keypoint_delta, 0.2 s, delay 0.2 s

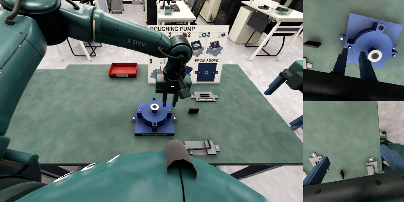R 397 291 237, 0 100 0, 0 0 -100, 110. L 68 364 308, -1 100 -1, -100 -1 2, 25. Base. Head 10 49. Camera 486, 0 75 66, 100 0 0

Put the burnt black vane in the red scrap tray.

R500500500500501505500501496 L535504537517502471499500527 B500500500 E500500
